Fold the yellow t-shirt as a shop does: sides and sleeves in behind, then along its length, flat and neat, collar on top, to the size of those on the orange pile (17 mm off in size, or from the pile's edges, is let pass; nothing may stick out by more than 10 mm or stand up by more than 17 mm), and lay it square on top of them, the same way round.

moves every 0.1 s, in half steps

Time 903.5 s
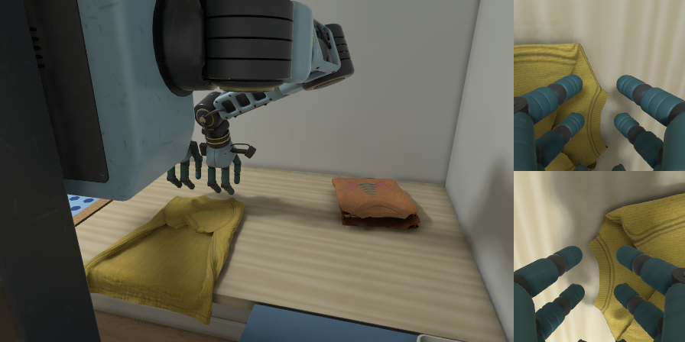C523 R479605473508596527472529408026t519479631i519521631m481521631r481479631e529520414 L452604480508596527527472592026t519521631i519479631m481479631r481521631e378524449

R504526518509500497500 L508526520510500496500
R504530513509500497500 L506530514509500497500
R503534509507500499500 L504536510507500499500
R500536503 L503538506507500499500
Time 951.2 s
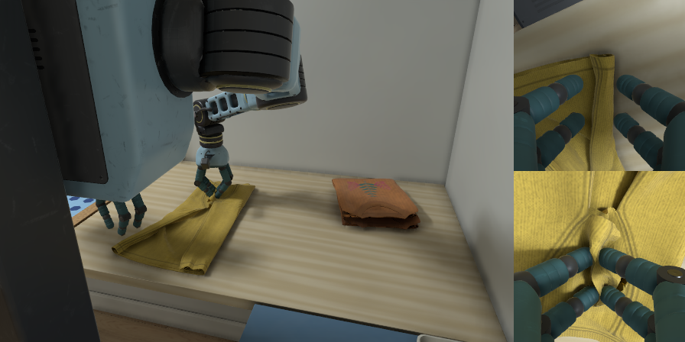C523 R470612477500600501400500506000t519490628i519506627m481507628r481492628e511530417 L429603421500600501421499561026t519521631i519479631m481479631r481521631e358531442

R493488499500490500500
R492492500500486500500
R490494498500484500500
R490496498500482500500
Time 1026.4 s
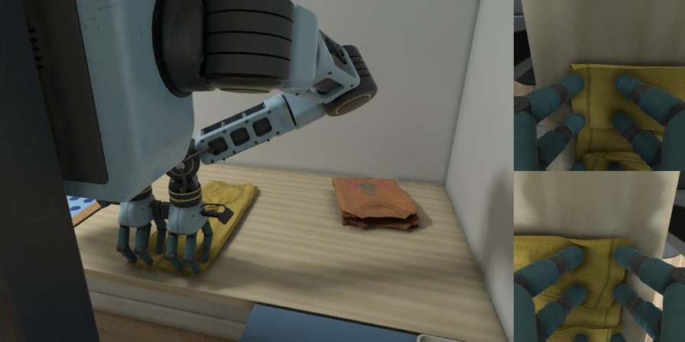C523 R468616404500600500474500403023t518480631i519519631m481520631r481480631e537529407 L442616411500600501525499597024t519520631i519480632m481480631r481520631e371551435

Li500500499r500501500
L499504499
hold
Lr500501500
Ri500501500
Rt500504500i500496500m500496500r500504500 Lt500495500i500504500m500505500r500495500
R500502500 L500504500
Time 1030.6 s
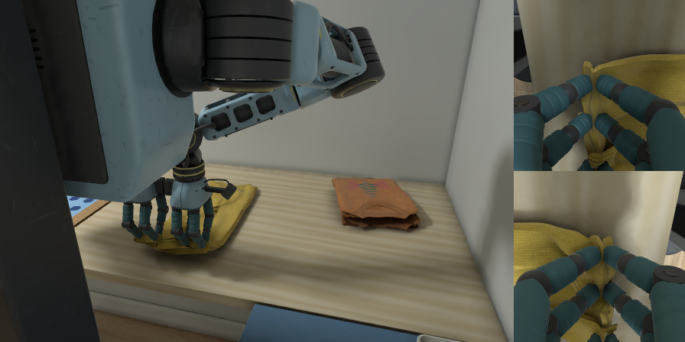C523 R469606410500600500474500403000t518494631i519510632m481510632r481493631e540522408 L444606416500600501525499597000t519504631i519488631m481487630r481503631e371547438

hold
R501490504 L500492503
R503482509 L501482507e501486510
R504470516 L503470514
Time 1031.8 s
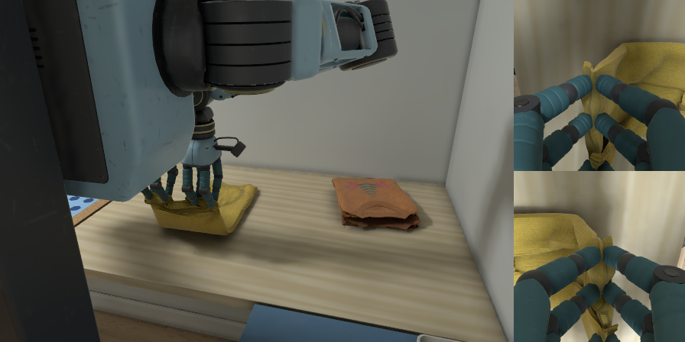C523 R473590423500600500474500403000t518494631i519510632m481510632r481493631e544511406 L448590430500600500525500597000t519504631i519488631m481487630r481503631e373539444

R512474541 L511472540
R510480533 L510480533
R508484526 L507484527
R504490516 L504490516
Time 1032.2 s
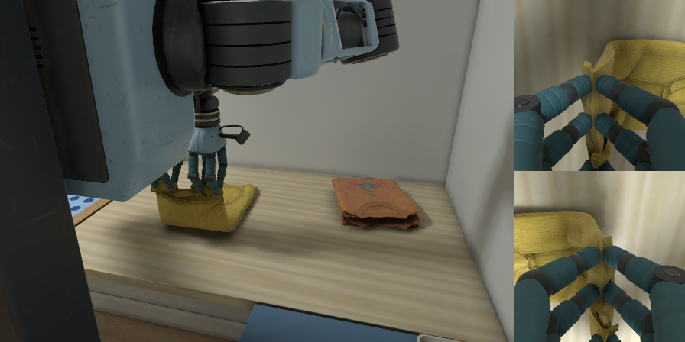C523 R475586430500600500474500403000t518494631i519510632m481510632r481493631e544509405 L450585437500600500525500597000t519504631i519488631m481487630r481503631e374536445

hold
R500498500
hold
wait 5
B503500500
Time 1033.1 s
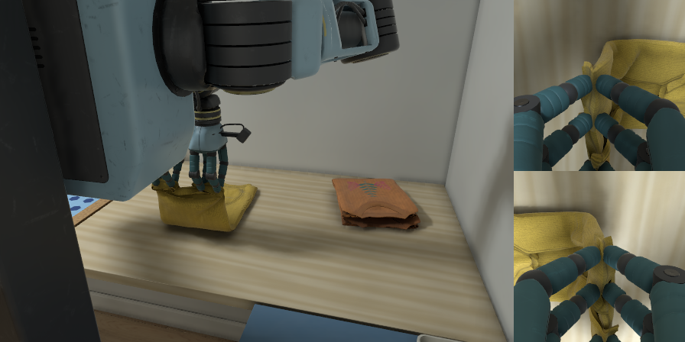C523 R476585431500600500474500403000t518494631i519510632m481510632r481493631e544509405 L450585437500600501525499597000t519504631i519488631m481487630r481503631e374536445

B513500500
B526500500
B537500499
B544500499
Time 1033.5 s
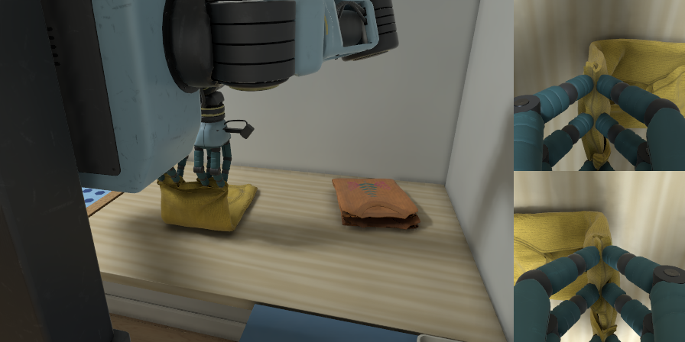C523 R478585439500600500474500403000t518494631i519510632m481510632r481493631e547509414 L452585445500600501525499597000t519504631i519488631m481487630r481503631e377536454

B546500499
B542500500
B532500500
B520500500
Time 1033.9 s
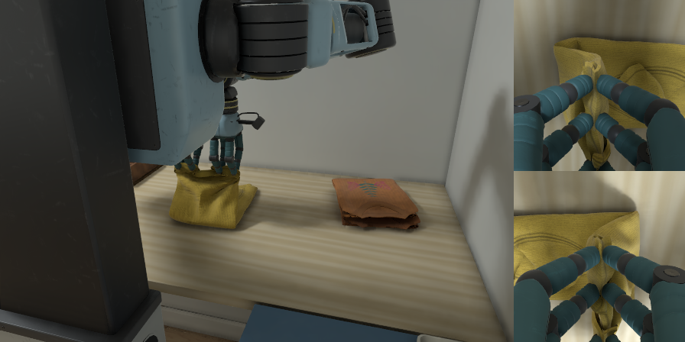C523 R483586457500600500474500403000t518494631i519510632m481510632r481493631e551509430 L457585464500600500525500597000t519504631i519488631m481487630r481503631e381536471

hold
hold
hold
hold
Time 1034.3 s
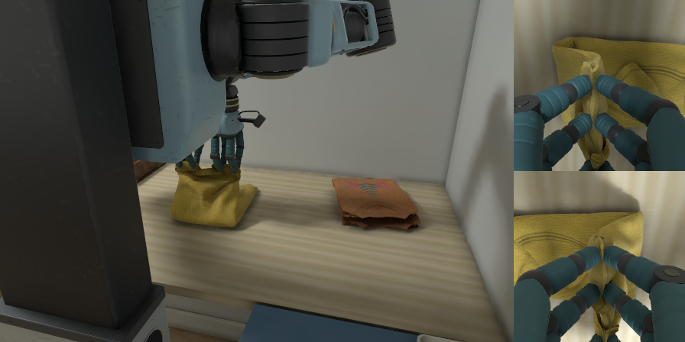C523 R483585457500600500474500403000t518494631i519510632m481510632r481493631e552509432 L457585464500600501525499597000t519504631i519488631m481487630r481503631e382536472

hold
hold
L499500499
hold
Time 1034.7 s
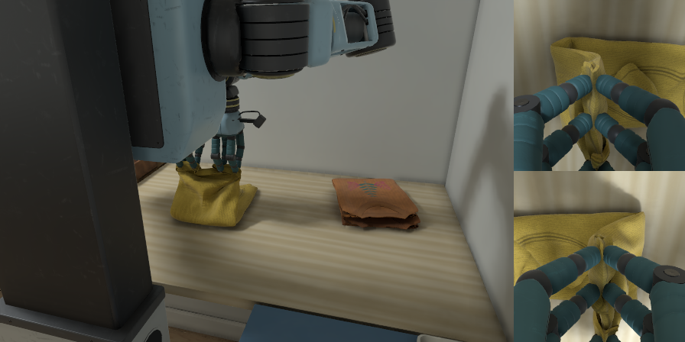C523 R483585458500600500474500403000t518494631i519510632m481510632r481493631e552509432 L457585465500600500525500597000t519504631i519488631m481487630r481503631e382536472

hold
hold
hold
R501498507 L501500507
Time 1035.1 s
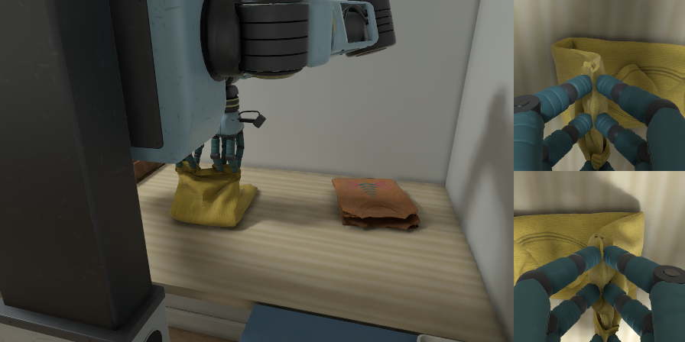C523 R483585458500600500474500403000t518494631i519510632m481510632r481493631e552509432 L457585464500600501525499597000t519504631i519488631m481487630r481503631e382536472

R503498511 L504498513
R504496518499500501500 L504498518497500500500
R505498523 L507498521
R507498527497500500500 L507498524
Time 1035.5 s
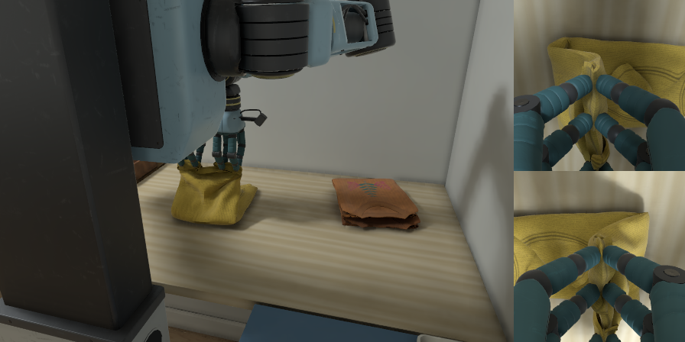C523 R484585461499600499474499403000t518494631i519510632m481510632r481493631e552509432 L458585467500600499525501597000t519504631i519488631m481487630r481503631e382535473

R508498528 L508498528499500501500
R508498531497498500500 L508498531497500500500
R510498533 L510498535
R511500537496500501500 L510500538497500500500
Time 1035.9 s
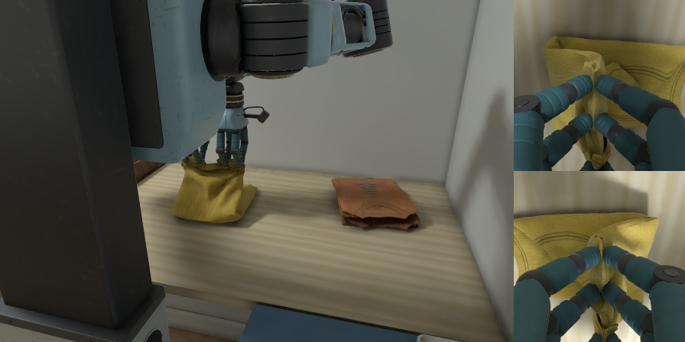C523 R485585466499600497475497403000t518494631i519510632m481510632r481493631e551509433 L460585473500600498525503597000t519504631i519488631m481487630r481503631e384535473

R512504541 L509504541496500501500
R512512544496500501500 L509512544496500501500
R511522545496500501500 L511520545496500501500
R511530545496500501500 L511530545496500501500
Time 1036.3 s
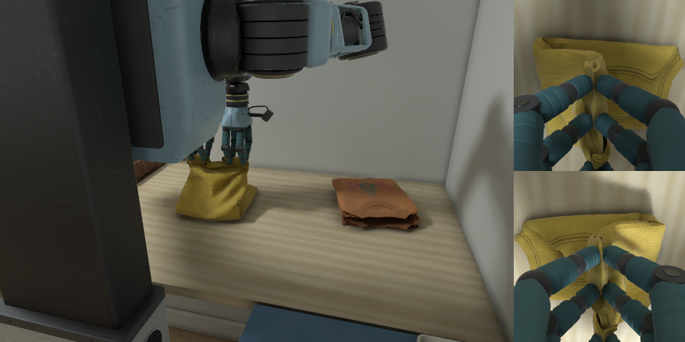C523 R487586473499600495475495403000t518494631i519510632m481510632r481493631e549511435 L461586479499600495525505597000t519504631i519488631m481487630r481503631e387534474

R511538543496500501500 L512538544496500501500
R511540540496500501500 L511540540496500501500
R512540535 L510540535497500500500
R511540531 L508540531
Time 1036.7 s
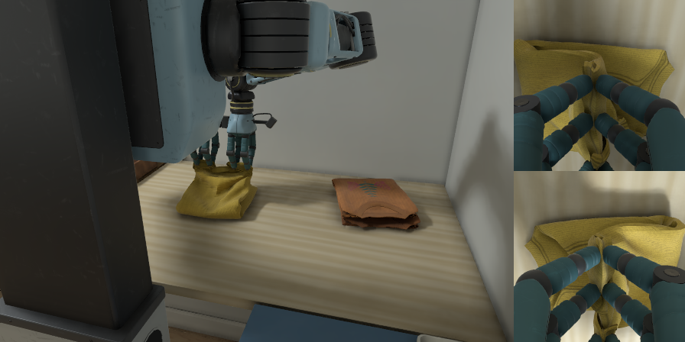C523 R489593480498600491475491404000t518494631i519510632m481510632r481493631e545515437 L464593487497600491525509596000t519504631i519488631m481487630r481503631e391536474

R508542526500500500500 L507542527500500500500
R505540523 L505540523500500500500
R505538517500500500500 L504538518
R504534516 L504534513
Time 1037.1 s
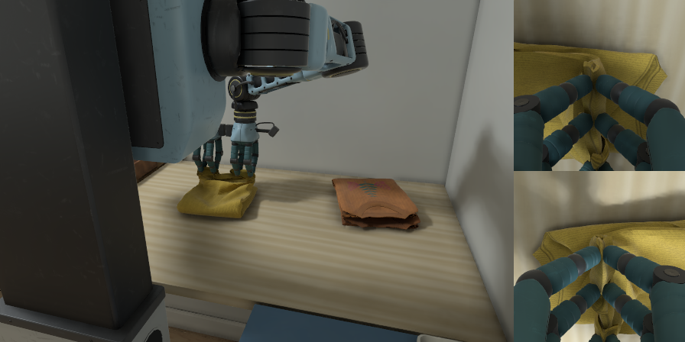C523 R491601486497599490475490404000t518494631i519510632m481510632r481493631e542520438 L465601492497599490525510596000t519504631i519488631m481487630r481503631e395537473

R504530510 L503530511
R503526509 L501526507
R501524504503500500500 L501524507
R501522504 L501522504503500500500
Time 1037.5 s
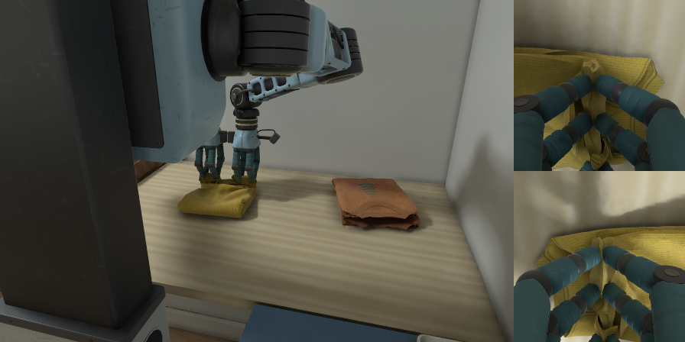C523 R491605488497599490475490404000t518494631i519510632m481510632r481493631e540522439 L466605494498600490525510596000t519504631i519488631m481487630r481503631e396539472

R500518503 L500520503
R500512503501500499500 L500512500
L499506499501500499500
hold
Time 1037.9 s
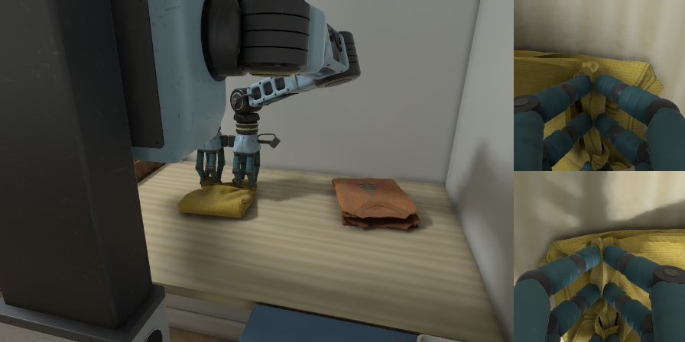C523 R492609488498600491475491404000t518494631i519510632m481510632r481493631e538524439 L466609495498600491525509596000t519504631i519488631m481487630r481503631e397540472

hold
R500498497
R500498497
hold
L500498500
R500498500 L501498501
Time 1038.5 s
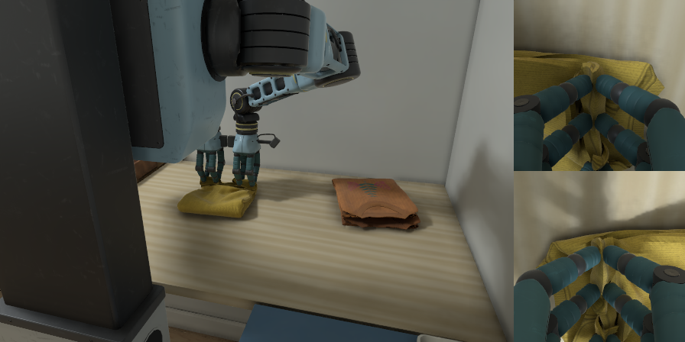C523 R492609488498600491475491404000t518494631i519510632m481510632r481493631e539524439 L466609495498600492525509596000t519504631i519488631m481487630r481503631e397540472

R500498503 L501498504
R503500506503500500500 L501500504503500500500
R501502507504500499500t500529480i500457465m500456463r500541465 L500500506i500542468m500541470r500463467
R501502504t500520487i500466477m500465475r500531477 L500502506t500481487i500533479m500532480r500473479
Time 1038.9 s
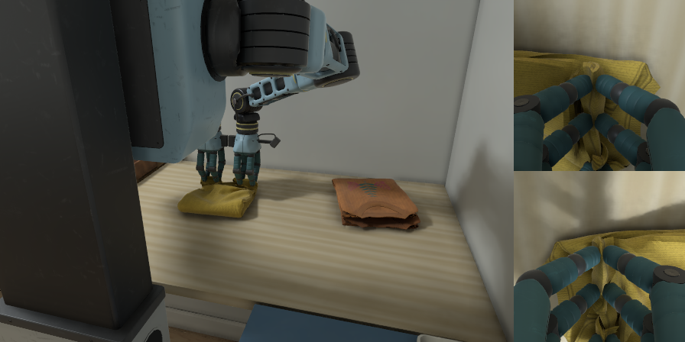C523 R492609490498600492475492404000t518494631i519510632m481510632r481493631e538524439 L466609496498600492525508597000t519504631i519488631m481487630r481503631e398540472

R501502504t500501496i500489493m500489492r500508493 L501502504501500499500t500500496i500512493m500511494r500496494
R501502504503500500500t500488500i500508499m500508498r500489499 L503502506504500499500t500514500i500495500m500495500r500515500
R501502507504500499500t500486501i500512500m500511499r500486500 L501502507t500516501i500491501m500491501r500517501
R503502509506500500500t500487501i500514501m500513500r500485501 L501502510507500499500t500514501i500488502m500489502r500517502
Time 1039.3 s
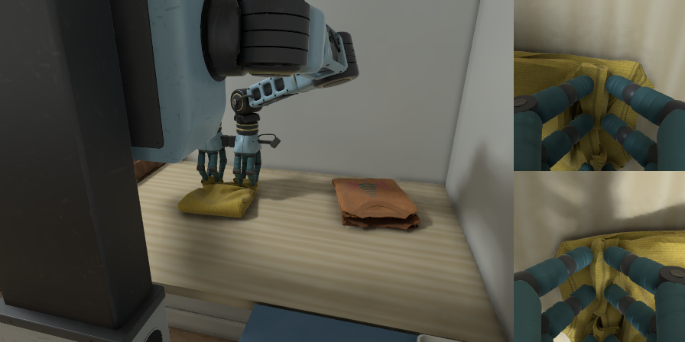C523 R492609491498600494475494403013t518484631i519514630m481514630r481486630e538524440 L467609498499600494525506597014t519516631i519486630m481485630r481513630e398540472

R503502509507500499500t500494501i500507501m500507501r500492501 L500500508t500506500i500493501m500494501r500508501
R503502509t500499500i500502500m500502500r500498500 L501500507507500499500t500501500i500498500r500502500
R503502509506500497500t500501500r500501500 L501500507t500498500
R503500509506500497500i500499500m500499500 L503502509507500499500
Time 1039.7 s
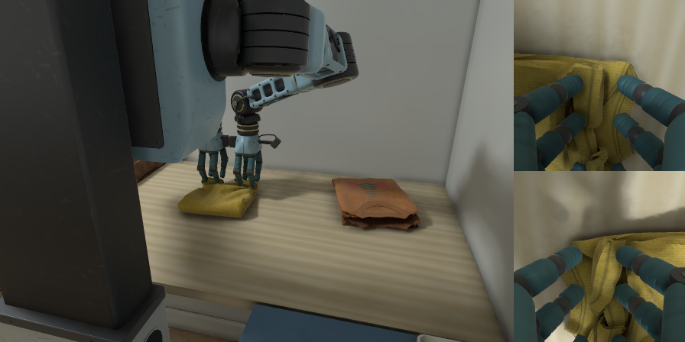C523 R493610493499600497475497403026t518479631i519521631m481521631r481479631e538524440 L467610499499600497525503597025t519521631i519480631m481480631r481521631e398540472

R503502509507500499500t500501500 L501502510506500497500
R501502507507500499500 L503502509506500497500
R503502509 L500502508507500499500
R503500509506500497500 L503502509
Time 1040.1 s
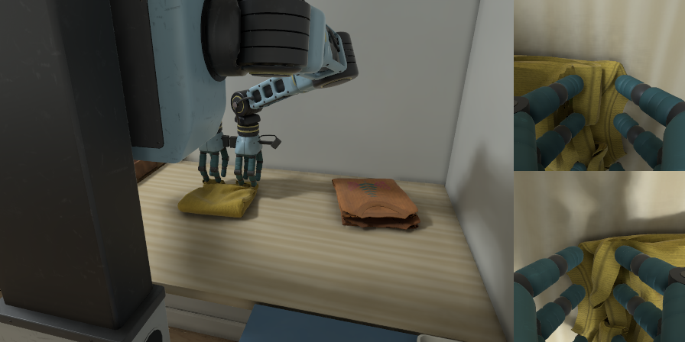C523 R493610494500600500475500403024t518480631i519520631m481520631r481479631e538524440 L468610501500600500525500597024t519520631i519480631m481480631r481521631e398540472

R503498509506500500500 L503500509507500499500
R500498506
R499498501503500500500
hold
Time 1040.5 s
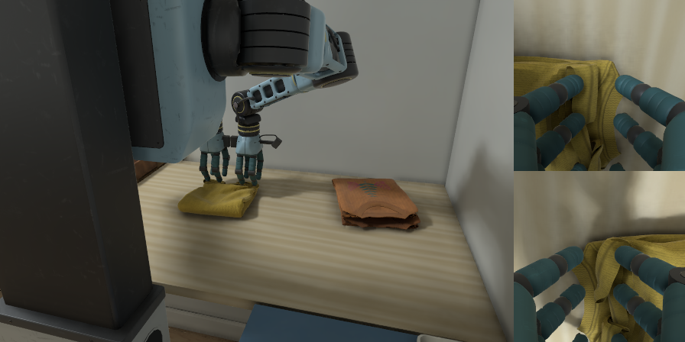C523 R494610496500600503475503403024t518480631i519520631m481520631r481480631e537524440 L468610503501600503525496597024t519520631i519480631m481480631r481521631e398540472

hold
hold
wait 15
R500502500 L499502499
R501504501 L500506500
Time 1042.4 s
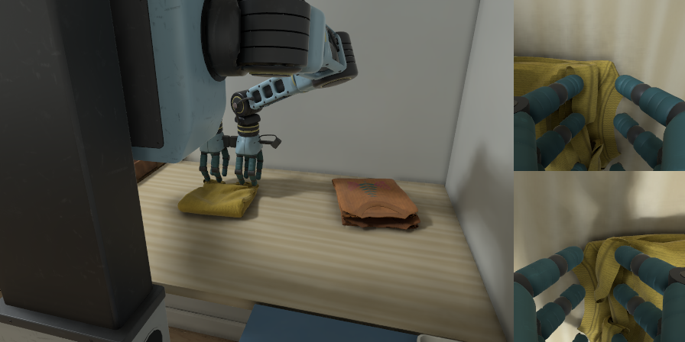C523 R494611496501600503475503403024t518480631i519520631m481520631r481480631e537524440 L468611503501600504525496597024t519520631i519480631m481480631r481521631e398540472

R501506504 L499508501
R501506504 L499508501
R501504504 L500506503
R501502504 L501502504
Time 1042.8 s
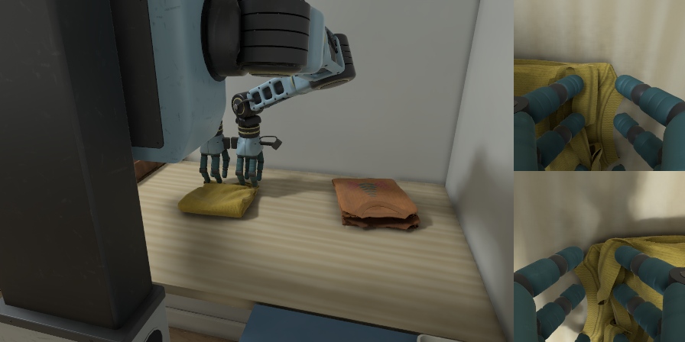C523 R494612497501600503475503403024t518480631i519520631m481520631r481480631e536525440 L468612503501600503525496597024t519520631i519480631m481480631r481521631e399540471

R500500506 L503500506
R501500507501500499500 L503498509
R504498510 L501500510501500499500m500501500
R504498513503500500500 L503500511
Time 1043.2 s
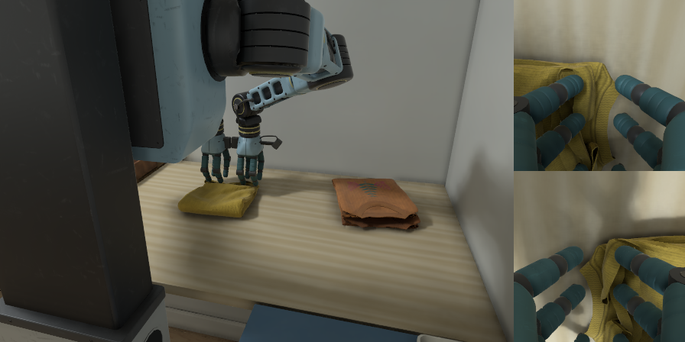C523 R494612499501600504475504403024t518480631i519520631m481520631r481480631e535525440 L469612505501600504525496597024t519520631i519480631m481480631r481521631e400540471

R503500514503500500500 L503500514503500500500
R504500516 L504498516503500500500
R504500516503500500500 L503498517504500499500
R505500517504500499500 L504500518m500499500
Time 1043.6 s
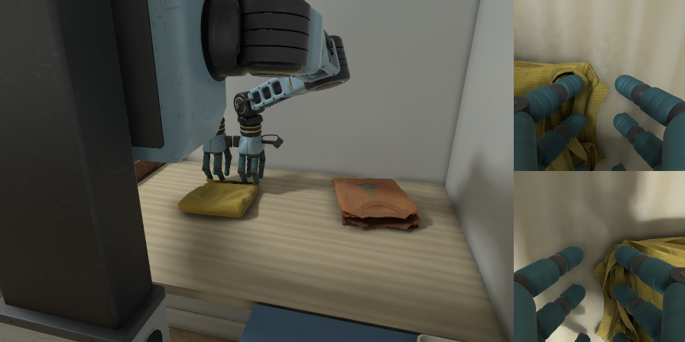C523 R495612502501600505475505403024t518480631i519520631m481520631r481480631e534526441 L469612508502600505525495597024t519520631i519480631m481480631r481521631e402539471

R503502517 L504500518504500499500
R505502517 L505500517
R504502516503500500500 L504500516503500500500
R504502513 L503502514503500500500
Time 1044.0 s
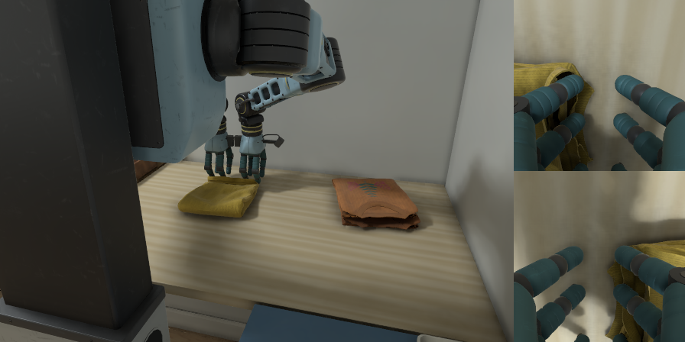C523 R496613505501600506475507403024t518480631i519520631m481520631r481480631e532527442 L470613512502600506525493597024t519520631i519480631m481480631r481521631e404539471

R503500511504500499500 L503502511
R501500510 L501500510503500500500
R501500507 L501500507
R500500506 L501500504
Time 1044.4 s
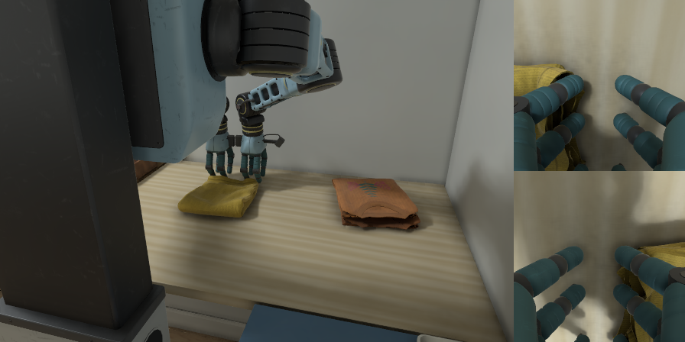C523 R497613507502600508475508404024t518480631i519520631m481520631r481480631e531527442 L471613514502600508525492597024t519520631i519480631m481480631r481521631e406539471

L500500503501500499500
R500498500
L499498499
hold
hold
